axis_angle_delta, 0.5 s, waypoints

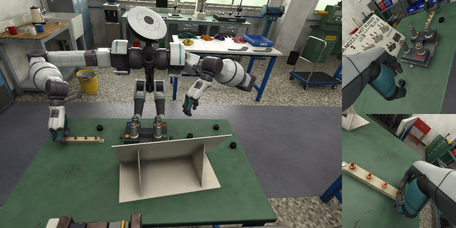R 680 -411 21, 0 0 -100, 100 0 0, 7, tips 24 39 133, 26 78 135, 9 54 92. L 589 236 144, 0 0 -100, -77 64 0, 44, tips 21 -25 153, 34 -90 155, 9 -90 154. Base. Camera 1422 32 717, -81 9 -58, 7 100 6

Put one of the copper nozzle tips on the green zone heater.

right position: 0.0 0.0 0.0; gripper: 0.0; thumb: 0.0 0.6 0.0; index: 0.1 -0.7 0.0; middle: 0.0 0.0 0.1
left position: 0.0 0.0 0.0; gripper: 4.4; thumb: 0.0 0.0 0.0; index: 0.0 0.0 0.0; middle: 0.0 0.0 0.0
base: 0.0 0.0 0.0
